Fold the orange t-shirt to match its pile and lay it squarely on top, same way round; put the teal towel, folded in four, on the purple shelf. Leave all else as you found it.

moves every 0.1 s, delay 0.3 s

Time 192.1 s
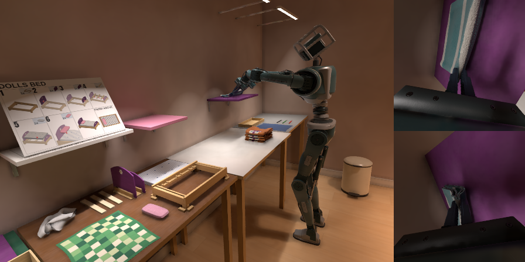C514 R605542774435567537553574459008e712515777 L581542743448567553553574459008e603506638

R506505496 L506505496
L502502498499500499500
R500501500500500499500
hold
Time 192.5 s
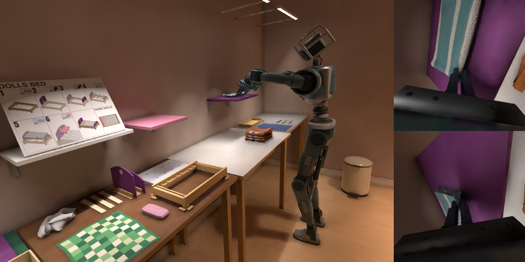C514 R610546770436568536554573458008e715517778 L586546739449568552554573458008e602508636

hold
R500500500
L499500500
hold
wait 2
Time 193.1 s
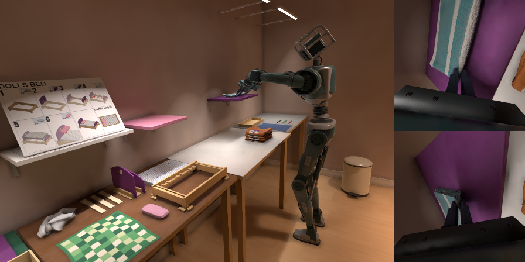C514 R610546770437569536555572458008e714517778 L586546739449569552555572458008e602508636

hold
R501500499499500499524 L500500500500500500524
R502499499 L501500499
R503498498500500500500 L503499497
R505497496 L506497496
R508494494 L509494494
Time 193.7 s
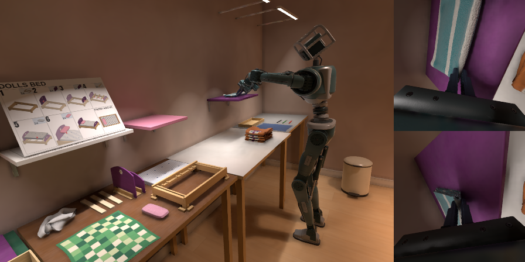C514 R610546770437569535555572457019e714517778 L586546739449569552555572458019e602508636

R511490492 L512491492
R515485489e509487502 L515484489
R520479485e510486502 L520479486500500499500
R527474479499500498500e511485502 L527474480499500498500
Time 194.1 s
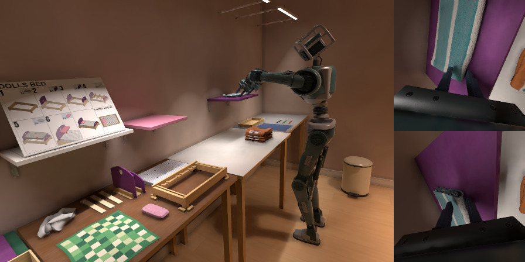C514 R612545768437569535555572458032e716516779 L588545737449569552555572458032e601507635

R534474475497500496500e513484502 L533474474497500497500
R540477475496500495500 L535478467496500495500
R546483478496500494500 L535483462495500494500e503483479
R550489480495500493500 L533488458495500493500
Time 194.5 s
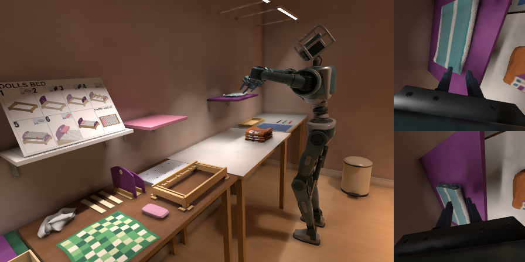C514 R622535761438570535556571457032e721509780 L598535730451570552556571457032e602500629

R552493482494500492500 L532493456494499493500
R550496485494500492500 L528497457494499492500
R544499489494500492500 L524499460494500492500
R533500492495501493500 L517500470495500493500
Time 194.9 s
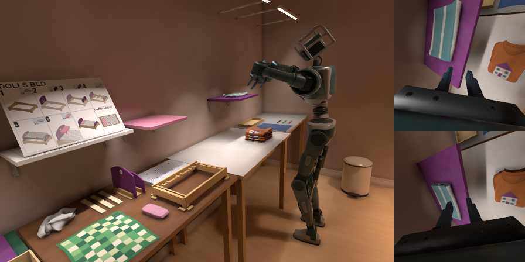C514 R642529751444577530562563453032e731505781 L612529713457577547561563453032e603495620

R521500495496500494500 L511501481496500495500
R510500497 L506501491497500497500
hold
hold
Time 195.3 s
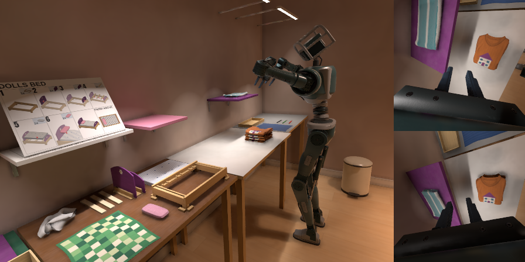C514 R658528747451584524567554449032e738505782 L621528699464584541567554449032e603495612

hold
hold
hold
R499501501
hold
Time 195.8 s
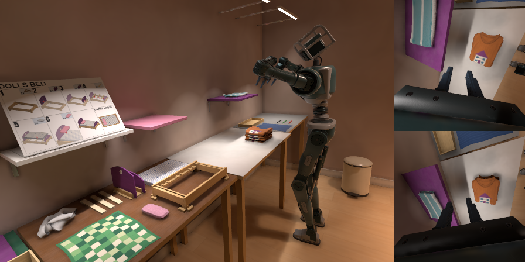C514 R659528746453585523568552448032e738505782 L622528697465585539568552448032e603495612

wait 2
R500500500500501500540 L500500500500500500540
R500500500500501500540 L500500500500500500540
R500500500500500500540 L500500500500500500540
R500500500500500500540 L500500500500500500540
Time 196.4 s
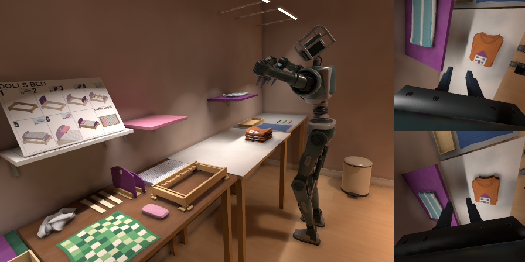C514 R659529747453585523568552448032e738505782 L622529697465585539568552448032e603495612

R500500500500500500540 L500500500500500500540
R500500500500500500540 L500500500500500500540
R500500500500500500537 L500500500500500500539
hold
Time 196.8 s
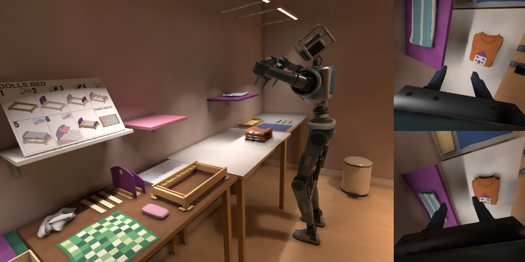C514 R659529747453585523568551448068e738505782 L622529697465585539568552448067e603495612

hold
hold
hold
hold
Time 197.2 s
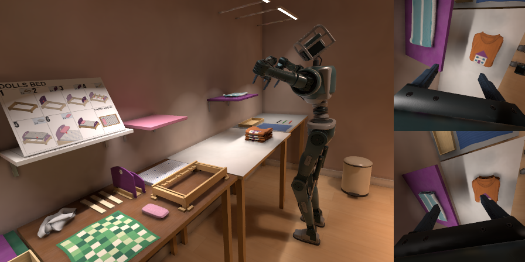C514 R659529747453585523568552448104e738505782 L622529697465585539568552448103e603495612

hold
hold
hold
hold
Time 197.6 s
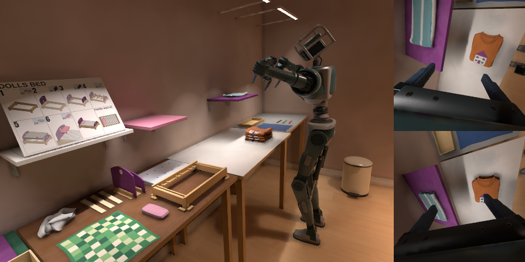C514 R659529747453585523568552448110e738505782 L622529697465585539568552448110e603495612

hold
hold
hold
hold
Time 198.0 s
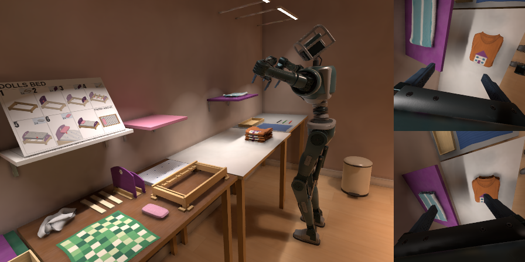C514 R659529747453585523568552448110e738505782 L622529697465585539568552448110e603495612

hold
hold
hold
hold
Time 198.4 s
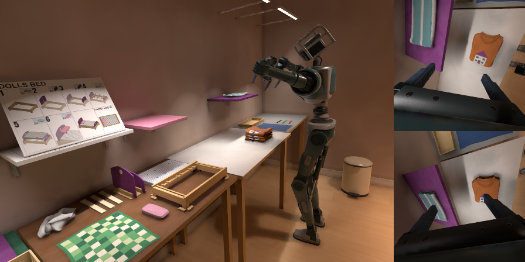C514 R659529747453585523568552448110e738505782 L622529697465585539568552448110e603495612

done
